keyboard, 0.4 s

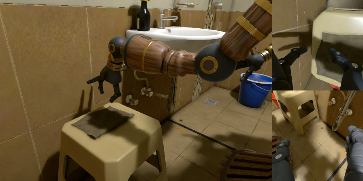R 511 288 895, -83 55 -7, -14 -7 99, 126, tips 0 -75 145, 23 74 147, 0 74 147, -23 74 147. L -119 348 721, -25 94 21, 73 33 -60, 46, tips 0 32 145, 23 -102 129, 0 -31 146, -23 -102 130. Camera 881, 1 41 91, 100 -3 0

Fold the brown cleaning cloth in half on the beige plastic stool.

L> a1 r5 w1 x1
